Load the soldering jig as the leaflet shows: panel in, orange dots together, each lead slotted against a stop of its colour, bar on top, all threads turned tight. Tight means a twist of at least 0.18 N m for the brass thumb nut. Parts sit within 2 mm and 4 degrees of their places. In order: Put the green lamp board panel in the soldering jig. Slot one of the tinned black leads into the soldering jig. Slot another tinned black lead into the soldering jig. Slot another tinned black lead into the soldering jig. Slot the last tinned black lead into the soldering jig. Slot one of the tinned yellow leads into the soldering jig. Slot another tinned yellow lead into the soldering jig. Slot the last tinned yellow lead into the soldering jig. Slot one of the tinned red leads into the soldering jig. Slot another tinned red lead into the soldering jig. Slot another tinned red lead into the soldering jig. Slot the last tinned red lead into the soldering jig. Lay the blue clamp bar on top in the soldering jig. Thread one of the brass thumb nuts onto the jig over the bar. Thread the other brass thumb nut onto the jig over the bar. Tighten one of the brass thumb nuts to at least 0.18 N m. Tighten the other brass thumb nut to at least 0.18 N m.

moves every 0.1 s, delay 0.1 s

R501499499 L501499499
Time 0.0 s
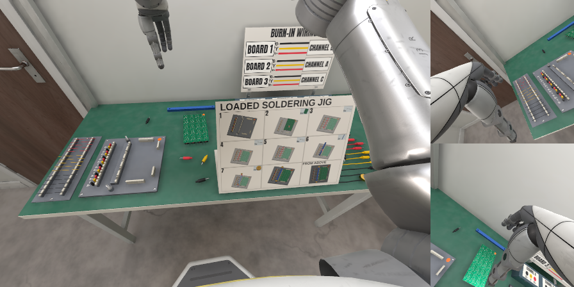C548 R461550380500600500486500599104t509490633i525612635m507613635r489613631e551510338 L362556310500600500514500401104t509510633i525388635m507387635r489387631e347563220

R501496499 L501496499
R501490499e498492500 L501489499e500490501
R502481499e498483500 L502481499e500482500
R502473498e498478500 L502474498e500475501
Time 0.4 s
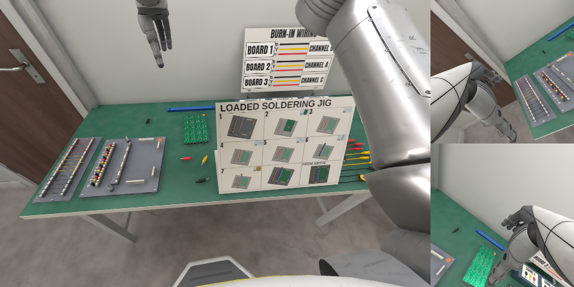C549 R461549380500600500486500599104t509490633i525612635m507613635r489613631e551509338 L362556310500600500514500401104t509510633i525388635m507387635r489387631e347562220

R502472498e497478500 L502472498e500474501
R501474499e497478500 L501473499e500475501
R501477499e498478500 L501476499e500476500
R501480499e498480501 L501479499e500479500
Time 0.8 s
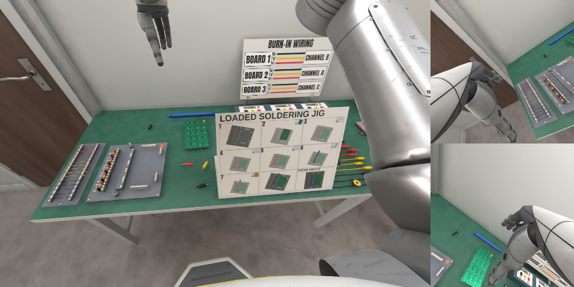C548 R461548380500600500486500599104t509490633i525612635m507613635r489613631e551510338 L362555310500600500514500401104t509510633i525388635m507387635r489387631e347563221

R502485499e499483502 L501485499e501484499
L502493499
R502498499
hold
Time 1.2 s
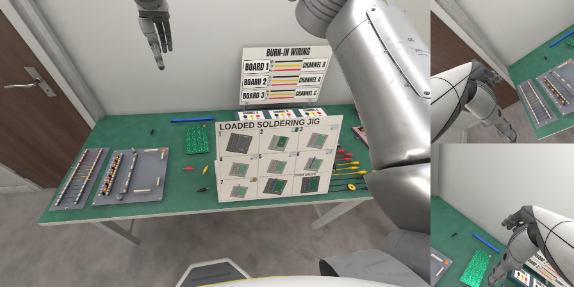C548 R462550380500600500486500599104t509490633i525612635m507613635r489613631e551510338 L362557310500600500514500401104t509510633i525388635m507387635r489387631e347564220

hold
hold
hold
R501499497499500501500
R499501495498500503500
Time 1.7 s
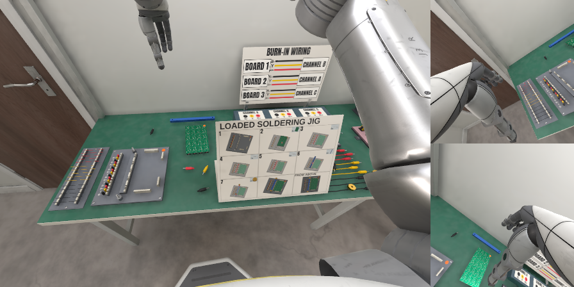C548 R462550380500600500486500599104t509490633i525612635m507613635r489613631e551510338 L362557310500600500514500401104t509510633i525388635m507387635r489387631e347563220

R498503491495501505500e501503501
R496504487492502508500e503503501
R495504483489503511500e505504502
R493504479487503513500e507506503
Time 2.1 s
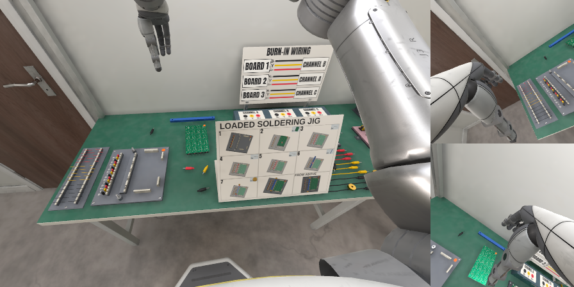C548 R460551377494600493487506599104t509490633i525612635m507613635r489613631e553510338 L362557310500600500514500401104t509510633i525388635m507387635r489387631e347563220

R492503475484505515500e509507503
R491501471480506517500e510509504
R490497468476508518500e512508503
R490493466473510519500e514509503
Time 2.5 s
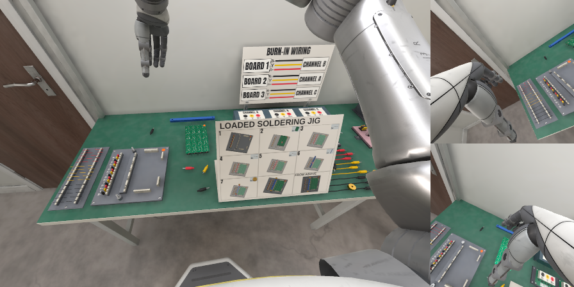C548 R454552364469590470491529595104t509490633i525612635m507613635r489613631e558513340 L362557310500600500514500401104t509510633i525388635m507387635r489387631e347563220

R491487466469513520500e517510503
R492481466465515521500e520511503
R494474470461517521500e520513503
R497469475457519519500e521515503
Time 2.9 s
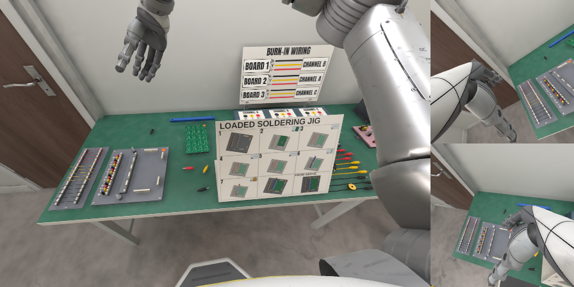C548 R449547351443563448494560580104t509490633i525612635m507613635r489613631e564515340 L362557310500600500514500401104t509510633i525388635m507387635r489387631e347563220

R499463482453521518500e522514502
R502459491449523517500e523514501
R506458501445524515500e525516500
R510459513442525512500e526516499
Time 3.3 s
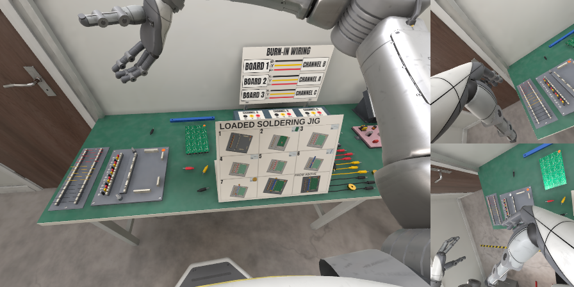C548 R446530344417509446491595530104t509490633i525612635m507613635r489613631e574520341 L362557310500600500514500401104t509510633i525388635m507387635r489387631e347563220

R515462526439525510500e524516499 L501498499
R519468537435525509500e525517498
R522475548433526509500e526515496
R526481558431528509500e526515495
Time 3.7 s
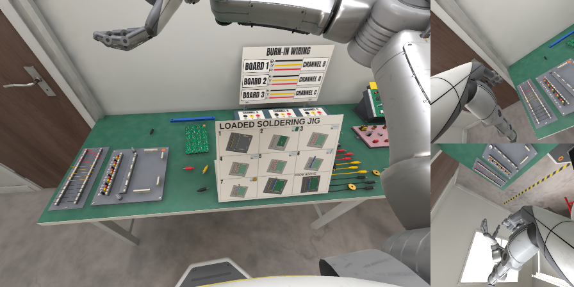C548 R451513355406467492474585454104t509490633i525612635m507613635r489613631e584525340 L361557310500600500514500401104t509510633i525388635m507387635r489387631e347563220

R530487566429530509500e523514495
R533492568432532510500e520512495
R534497562439533509500e516508495
R534501551447532508500
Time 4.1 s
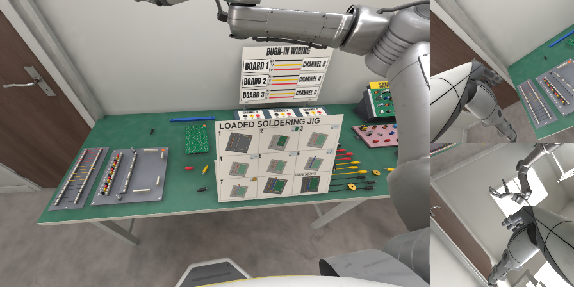C548 R464508388425488565435503424104t509490633i525612635m506613635r489613631e596529336 L361556310500600500514500401104t509510633i525388635m507387635r489387631e347563220

R535505540453530506500
R537511532457529505500e508503497
R540517524458528505500e507505498
R542525515458528505500e508508498
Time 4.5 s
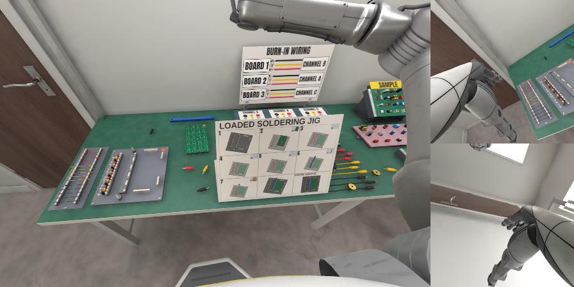C548 R477512404452528583415463464104t509490633i525612635m506613635r489613631e599528335 L361556310500600500514500401104t509510633i525388635m507387635r489387631e347563220

R544528509460528505500e508504497
R544531502461527504500e507503497
R543531496463527504500e508502496
R542531491466527504500e508502496
